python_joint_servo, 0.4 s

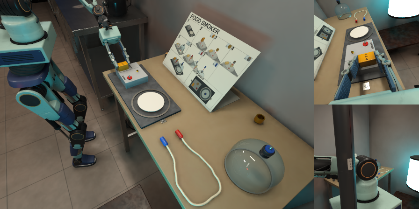R joints -77 80 -66 131 34 19 -107, 421 -121 82, 24 -82 -53, -96 -28 1, 49. Torso joints 438. Base. Camera 391 -874 586, 20 64 -74, 97 -25 4
arm.servo_j([-1.344, 1.396, -1.146, 2.283, 0.598, 0.335, -1.864])
arm.gripper.move(0.049)
torso.move(0.438)
base.move(0.000, 0.000, 0.000)

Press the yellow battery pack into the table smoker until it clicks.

arm.servo_j([-1.323, 1.410, -1.115, 2.267, 0.607, 0.321, -1.852])
arm.gripper.move(0.038)
